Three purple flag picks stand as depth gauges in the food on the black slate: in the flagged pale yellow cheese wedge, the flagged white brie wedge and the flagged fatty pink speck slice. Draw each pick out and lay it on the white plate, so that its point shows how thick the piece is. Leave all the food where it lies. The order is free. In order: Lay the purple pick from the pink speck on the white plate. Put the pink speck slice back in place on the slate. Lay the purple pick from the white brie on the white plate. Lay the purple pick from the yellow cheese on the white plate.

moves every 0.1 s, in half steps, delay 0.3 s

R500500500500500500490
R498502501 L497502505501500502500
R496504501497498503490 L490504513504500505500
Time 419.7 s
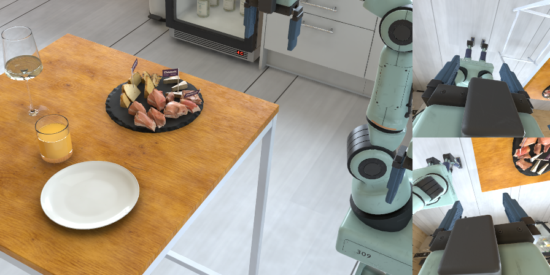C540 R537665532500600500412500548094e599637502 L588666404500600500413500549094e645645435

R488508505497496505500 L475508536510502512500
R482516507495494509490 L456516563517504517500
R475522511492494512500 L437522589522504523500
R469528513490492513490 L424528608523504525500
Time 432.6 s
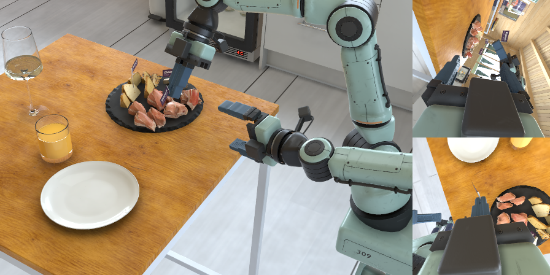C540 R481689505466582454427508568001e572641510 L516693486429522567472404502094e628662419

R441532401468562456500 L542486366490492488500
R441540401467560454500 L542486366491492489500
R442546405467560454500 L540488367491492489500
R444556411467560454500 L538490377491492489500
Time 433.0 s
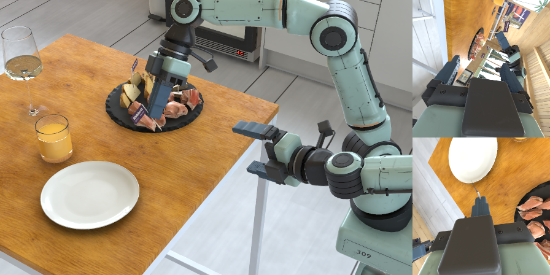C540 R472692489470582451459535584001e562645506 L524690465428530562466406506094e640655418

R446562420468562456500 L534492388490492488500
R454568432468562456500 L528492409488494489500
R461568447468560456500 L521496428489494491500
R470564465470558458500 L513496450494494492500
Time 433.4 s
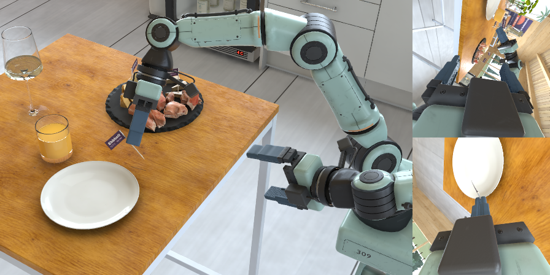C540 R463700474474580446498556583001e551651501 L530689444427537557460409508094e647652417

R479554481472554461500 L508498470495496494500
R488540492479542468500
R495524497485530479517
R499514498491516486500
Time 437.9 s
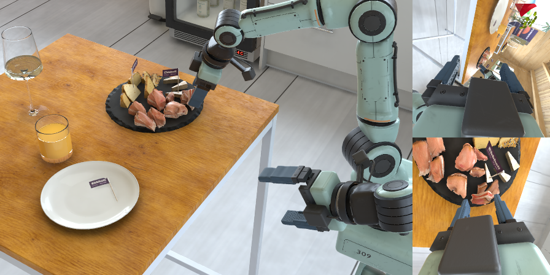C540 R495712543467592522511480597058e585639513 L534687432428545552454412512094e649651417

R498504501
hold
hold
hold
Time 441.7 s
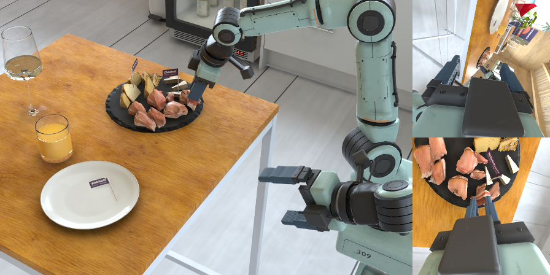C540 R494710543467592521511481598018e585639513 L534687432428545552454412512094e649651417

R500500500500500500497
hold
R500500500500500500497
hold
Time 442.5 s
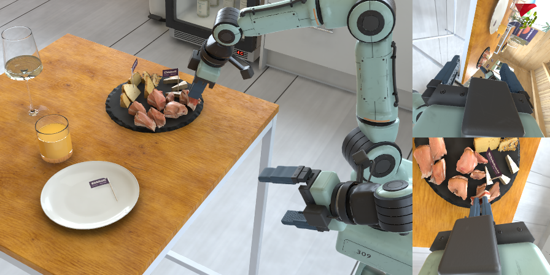C540 R494710543467592521511481598000e585639513 L534687432428545552454412512094e649651417

R500498500
R502496499498502501500
R503492497498504501510
R505488496491518508500
R506486495482534513510
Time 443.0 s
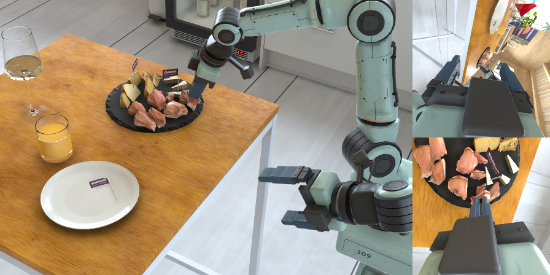C540 R494710543467592521511481598006e585639513 L534687432428545552454412512094e649651417

R506484492474550519500
R508486491467560523504
R508488491462566524500
R509492489460568523500
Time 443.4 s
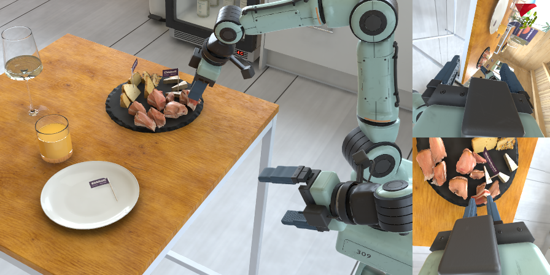C540 R495708542465592520522487597026e587638513 L534687432428545552454412512094e649651417

R509496489458568522500
R509502489457568520500
R507508489457568520500
R504510492456568519500
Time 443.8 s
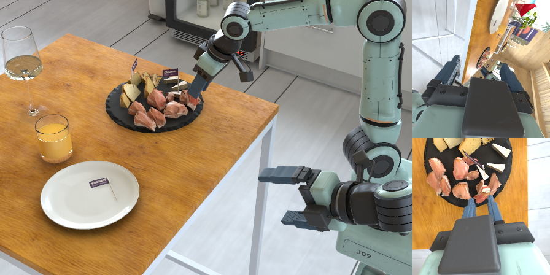C540 R496706541460591515554511583030e591638511 L534687432428545552454412512094e649651417

R501510494457566517500
R497510497458562515500
R497508500463550512500
R499506498474536509500
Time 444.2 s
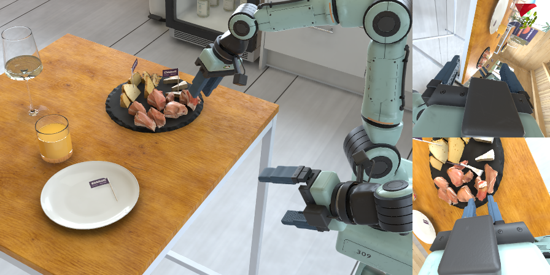C540 R497707539455589510576532557030e593637510 L534687432428545552454412512094e649651417

R499502498484520506500
hold
hold
hold
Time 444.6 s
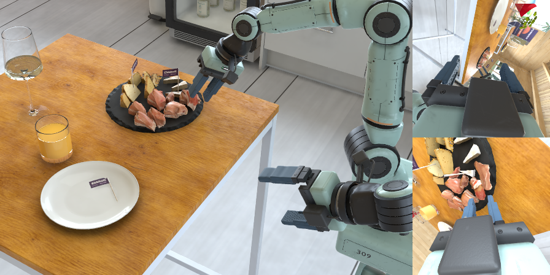C540 R497709539451587505586547522030e593637509 L534687432428545552454412512094e649651417

R498502501496494498500
R496506501492488499500
R493510504485478497500
R490514503482472497500
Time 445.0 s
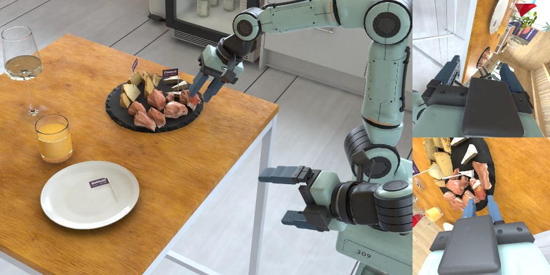C540 R497709539451587504586548519030e593637509 L534687432428545552454412512094e649651417

R490516503483472496500
R489520499487480497497
R487520497493488498500
R489522496
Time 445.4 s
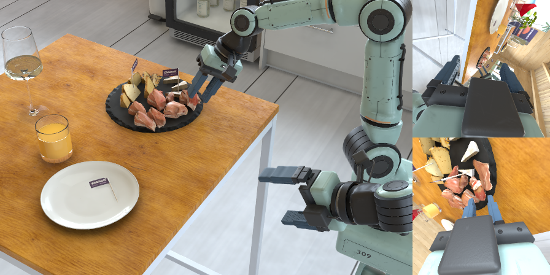C540 R496710539452587492584548525030e589638515 L534687432428545552454412512094e649651417

R490518498
R493514498
R496510498
hold
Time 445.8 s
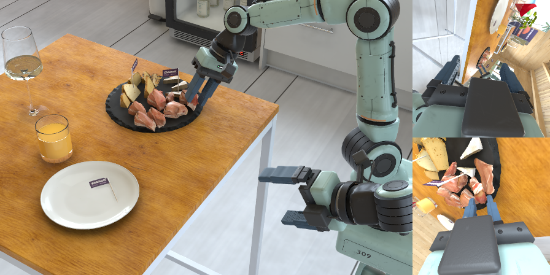C540 R494713539454588485583548529027e585639516 L534687432428545552454412512094e649651417

hold
R500500500
R500500500500500500497
hold
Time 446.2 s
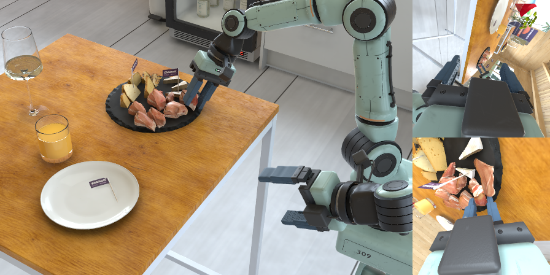C540 R493715538454588485583548529027e584639516 L534687432428545552454412512094e649651417

R500500500500500500497
hold
R500500500500500500497
hold
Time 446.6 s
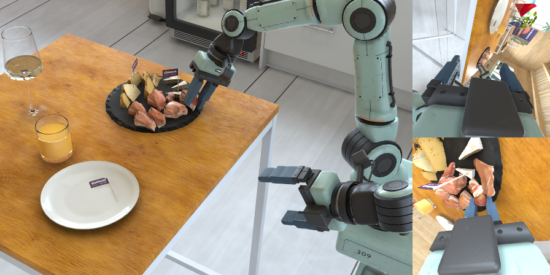C540 R493715538454588485583548529022e584639516 L534687432428545552454412512094e649651417

hold
R500498500500500500497
R500494500
R500490497
R500486497500500500497
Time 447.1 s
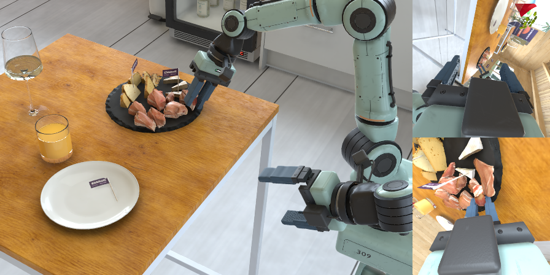C540 R493715538454588485583548529019e584639516 L534687432428545552454412512094e649651417

R500484497
R500482497
R500484497
R500488497
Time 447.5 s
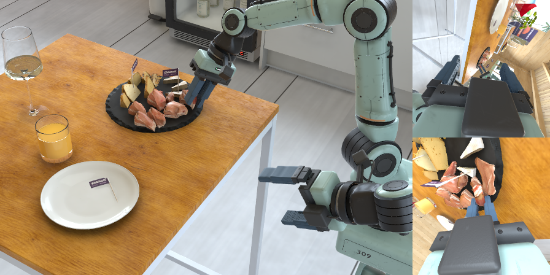C540 R494713538454588485583548529018e585639516 L534687432428545552454412512094e649651417

hold
hold
hold
R502500499500496497500
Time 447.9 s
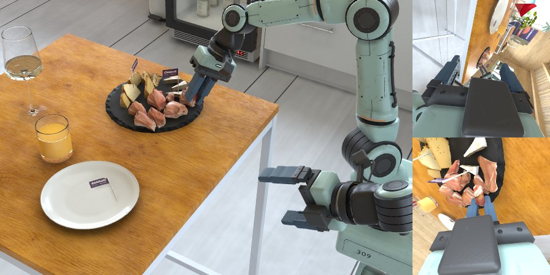C540 R494711538454588485583548529017e586639516 L534687432428545552454412512094e649651417

R504500499502490493500
R506498498504480486500
R507498496505472481500
R509496495505466475500
R510496494508464472500
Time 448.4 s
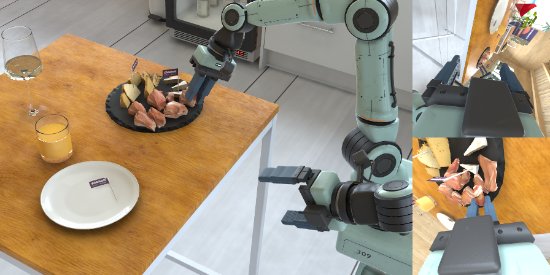C540 R494711537457589484583546533017e584639516 L534687432428545552454412512094e649651417

R509496492507462471500
R509498492507462471500
R506498492507462471500
R506498492508462472500
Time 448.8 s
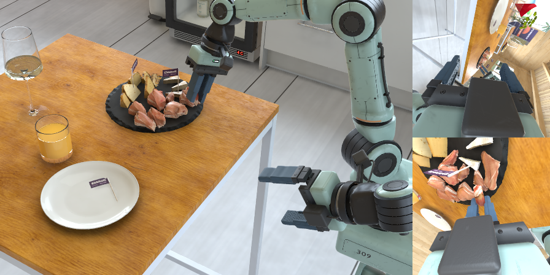C540 R496710537474595481580532550017e576641514 L534687432428545552454412512094e649651417

R505498493508462472500
R503500495508462472500
R502504496507462471500
R500504497507462471500
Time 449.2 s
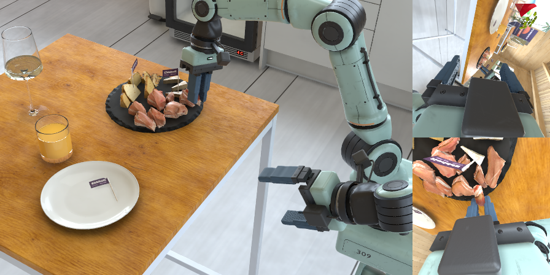C540 R497710536493598481572518567017e566644511 L534687432428545552454412512094e649651417

R502506499507462471500
R501504502507462471500
R503506503507462471500
R503504503508462472500
